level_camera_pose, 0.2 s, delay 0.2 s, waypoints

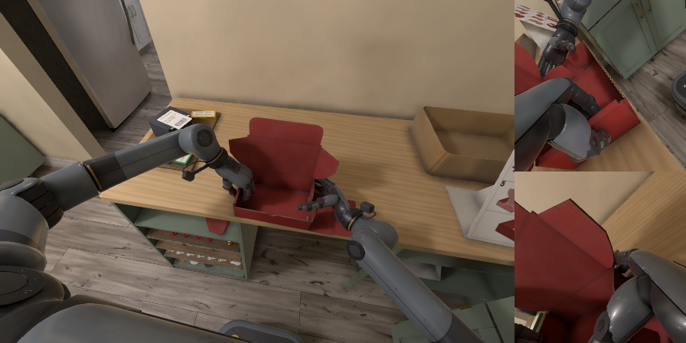R 144 539 378, -94 14 32, 34 20 92, 96, tips 17 -24 116, 30 117 117, 6 118 118, -19 118 115. L -57 565 377, -3 100 1, -97 -3 23, 3, tips 17 -39 122, 25 -59 124, 6 -59 123, -14 -43 57. Base. Head 12 50. Camera 1409, 0 77 64, 100 0 0
R536635344406514532534520592096t500500500i500500500m500500500r500500500 L486641344497600501403497523003t500500500i500500500m500500500r500500500 B500500500 E500500

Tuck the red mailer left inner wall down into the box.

R536635345406514532534520592096t499500499i500501501r500500499 L486647344499600500403499523000t501494498i500503499m500502499
